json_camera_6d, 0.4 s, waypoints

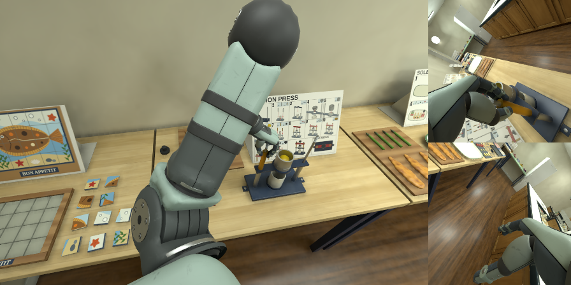R 448 340 187, 0 69 72, 100 0 0, 81, tips 13 -8 103, 20 86 105, 5 88 106, -9 34 55. L 170 36 620, 5 67 74, -99 -3 10, 10, tips 13 -27 104, 21 -49 105, 6 -51 105, -8 -37 47. Base. Head 65 46. Camera 1553, 0 -69 -72
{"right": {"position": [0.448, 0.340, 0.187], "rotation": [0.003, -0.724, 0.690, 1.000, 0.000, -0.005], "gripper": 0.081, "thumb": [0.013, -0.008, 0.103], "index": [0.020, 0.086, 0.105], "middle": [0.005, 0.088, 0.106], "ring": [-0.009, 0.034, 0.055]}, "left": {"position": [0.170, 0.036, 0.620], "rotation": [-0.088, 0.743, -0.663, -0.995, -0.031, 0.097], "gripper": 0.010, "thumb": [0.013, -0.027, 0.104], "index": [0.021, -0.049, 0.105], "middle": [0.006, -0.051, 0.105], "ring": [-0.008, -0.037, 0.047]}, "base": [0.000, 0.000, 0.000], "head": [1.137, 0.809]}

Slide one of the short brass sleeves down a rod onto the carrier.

{"right": {"position": [0.448, 0.340, 0.187], "rotation": [0.003, -0.724, 0.690, 1.000, 0.000, -0.005], "gripper": 0.081, "thumb": [0.013, -0.008, 0.103], "index": [0.020, 0.088, 0.106], "middle": [0.005, 0.088, 0.105], "ring": [-0.009, 0.033, 0.055]}, "left": {"position": [0.170, 0.039, 0.622], "rotation": [-0.088, 0.744, -0.663, -0.995, -0.032, 0.096], "gripper": 0.014, "thumb": [0.013, -0.025, 0.104], "index": [0.021, -0.052, 0.105], "middle": [0.006, -0.053, 0.105], "ring": [-0.008, -0.037, 0.047]}, "base": [0.000, 0.000, 0.000], "head": [1.137, 0.809]}
